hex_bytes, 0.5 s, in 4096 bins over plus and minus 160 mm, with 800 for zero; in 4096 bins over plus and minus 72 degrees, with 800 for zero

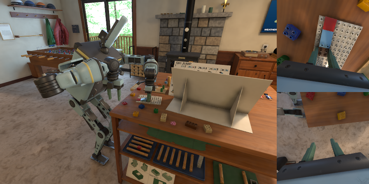R -146 392 746, 1 100 0, 96 0 -29, 50. L 80 513 955, 0 100 0, 24 0 97, 30. Base. Camera 540, 0 43 90, 100 0 0

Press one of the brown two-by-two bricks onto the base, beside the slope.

8008008008008008008BE7FF80177680080080090C800800800
